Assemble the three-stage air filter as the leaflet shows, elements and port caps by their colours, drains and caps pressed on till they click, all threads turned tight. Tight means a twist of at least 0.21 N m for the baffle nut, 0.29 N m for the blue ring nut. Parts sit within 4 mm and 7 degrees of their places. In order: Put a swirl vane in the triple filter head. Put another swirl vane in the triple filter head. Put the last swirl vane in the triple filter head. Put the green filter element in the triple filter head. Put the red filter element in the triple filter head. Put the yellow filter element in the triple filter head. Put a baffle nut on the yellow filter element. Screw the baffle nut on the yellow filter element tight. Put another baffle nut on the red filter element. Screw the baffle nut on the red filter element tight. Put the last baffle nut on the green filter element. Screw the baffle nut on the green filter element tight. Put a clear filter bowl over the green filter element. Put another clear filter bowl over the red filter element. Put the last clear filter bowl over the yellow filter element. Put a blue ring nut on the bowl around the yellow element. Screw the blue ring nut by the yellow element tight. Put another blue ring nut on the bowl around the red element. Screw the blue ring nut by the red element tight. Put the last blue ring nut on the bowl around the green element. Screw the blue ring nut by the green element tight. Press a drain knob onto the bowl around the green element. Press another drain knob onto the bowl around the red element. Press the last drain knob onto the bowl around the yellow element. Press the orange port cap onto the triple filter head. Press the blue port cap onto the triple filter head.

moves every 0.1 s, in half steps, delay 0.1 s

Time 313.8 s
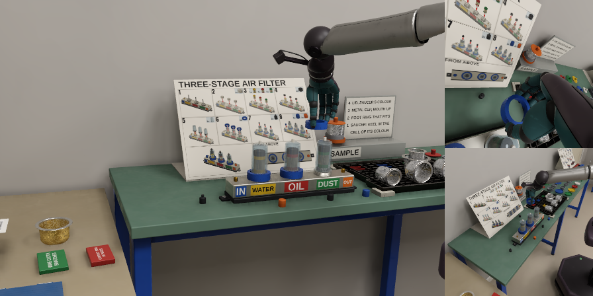C513 R566560573500600500521500598051t515516624i522581625m504582625r487575621l472577609e629493488

R521494426500422500500
R518500441500430500500
R512506460500446500500
R509510475498464501500
R505510486498480501500
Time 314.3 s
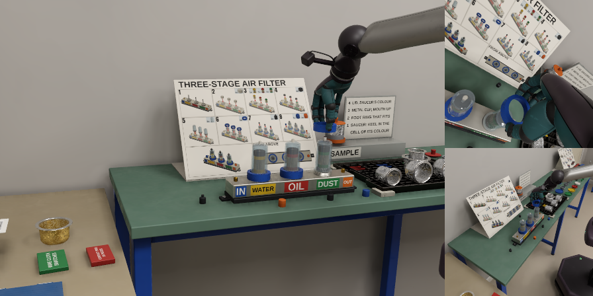C513 R568561562501600500476500597051t515516624i522581625m504582625r487575621l472577609e646489482

hold
R503502498
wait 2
R503506498
R505514496
R505522496
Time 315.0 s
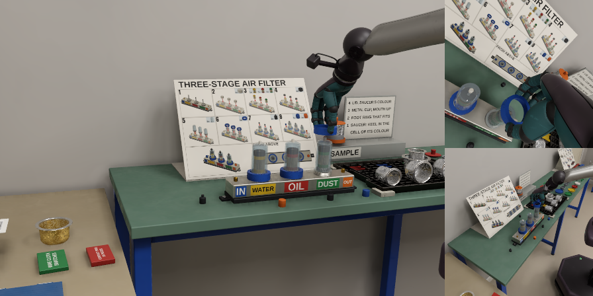C513 R568562561500600500472500596051t515516624i522581625m504582625r487575621l472577609e646489482

R503524498
R503530498
R503538498
R504548499
R504558499
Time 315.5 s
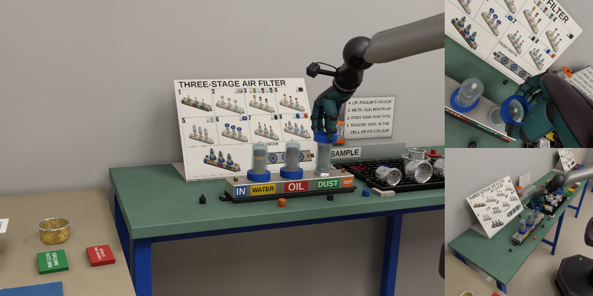C513 R568568561500600500472500596051t515516624i522581625m504582625r487575621l472577609e645489483

R503564500
R503568500
R502564499
R503558498
R503546498
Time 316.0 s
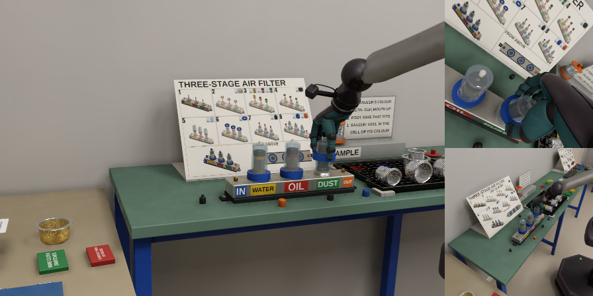C513 R568581561500600500472500596051t515516624i522581625m504582625r487575621l472577609e640490485

R503536498
hold
hold
Rr500498500
hold
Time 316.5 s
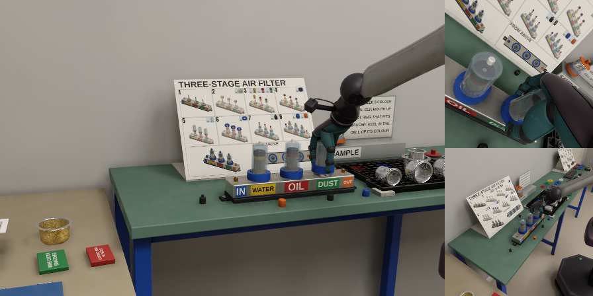C513 R568587561500600500472500596051t516516624i522581625m504583625r487575621l472577609e637490485

hold
R503502500500520500500
R503502500500544500500
R502502503500576500500
R502502503500602500500
R502502503500620500500
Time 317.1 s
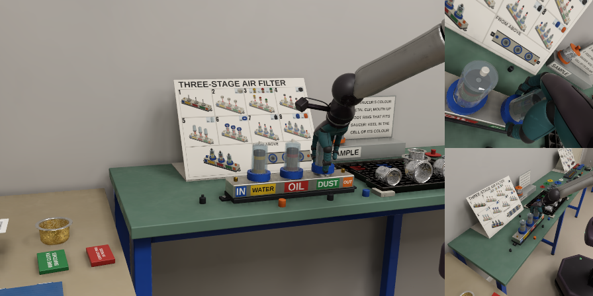C513 R568587561500600499505501600051t515516624i522581625m504582625r487574621l472577609e630492485

R504500502502628499500
R505500504502632499500
R507500502500632497500
R506502501499632498500
R507502499499632498500
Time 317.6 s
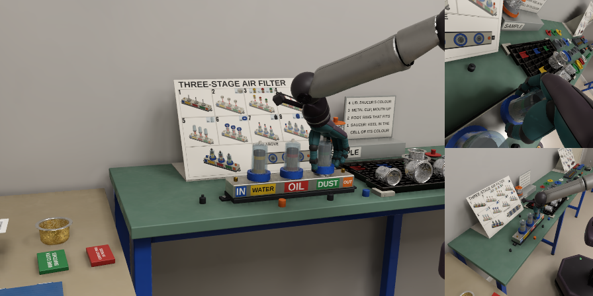C513 R568587562499600500581500559051t515515624i522580625m504582625r487574621l472577609e610503488

R507502499500632500500
R507502499499628498500
R508500497499612498500
R508502497497588500500t501517497i499491499m500495499
R508500497497556500500t500506500i500497500m500498500
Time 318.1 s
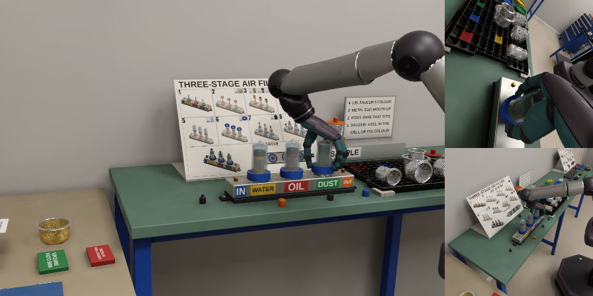C513 R569587563500600501598500482051t515515624i522580625m504581625r487574621l472577609e598515499

R508500497497526500500t500499500i500501500m500501500r500501500l500501500
R508500497499504498500t500497500i500504500m500504500r500504500l500504500
R505500496500488500500t500496500i500506500m500506500r500506500l500506500
R503496498500468500500t500495500r500512500l501508500
R502492499500444500500t500496500i499503500m500502500
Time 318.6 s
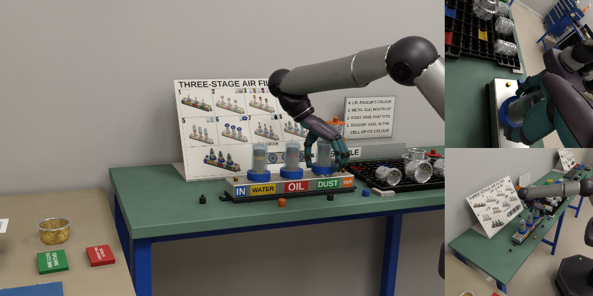C513 R570587562500600500597500477062t515509624i522585625m504586625r487580621l472583609e598516500

R500492500500412500500t500498500
R497494500500384500500
R497496500500364500500t500501500l500501500
R498496497500354500500
R498496497500350500500
